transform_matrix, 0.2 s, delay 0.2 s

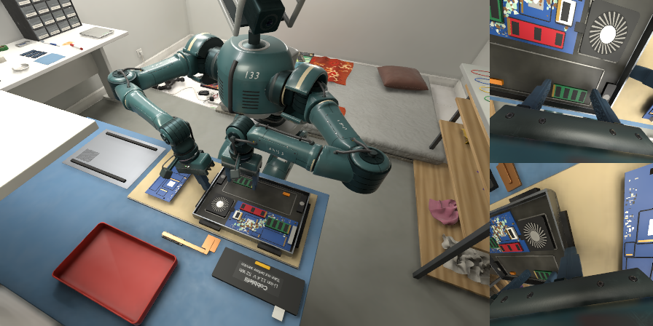R 392 86 36, -8 32 -94, 23 -92 -33, 0. L 313 169 42, -1 1 -100, 24 -97 -1, 75. Base. Camera 689 463 637, -55 -41 -73, -61 80 0
right matrix: 0.970 0.231 -0.076 0.392 0.243 -0.915 0.321 0.086 0.004 -0.330 -0.944 0.036; gripper: 0.000
left matrix: 0.970 0.245 -0.008 0.313 0.245 -0.970 0.008 0.169 -0.005 -0.010 -1.000 0.042; gripper: 0.075
base: 0.000 0.000 0.000

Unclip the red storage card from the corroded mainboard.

right matrix: 0.969 0.234 -0.080 0.390 0.247 -0.909 0.336 0.093 0.006 -0.345 -0.938 0.035
left matrix: 0.969 0.245 -0.009 0.338 0.246 -0.969 0.008 0.212 -0.006 -0.010 -1.000 0.058; gripper: 0.085
